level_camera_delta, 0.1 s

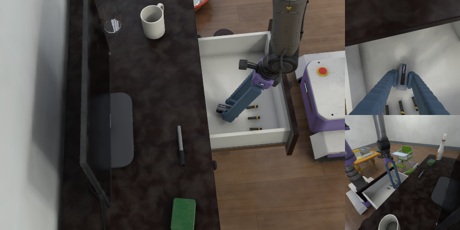R 106 1511 827, -31 95 11, 32 -1 95, 29. Camera 2018, -6 88 47, 100 7 0

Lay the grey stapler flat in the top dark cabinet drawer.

R500516499500500500497
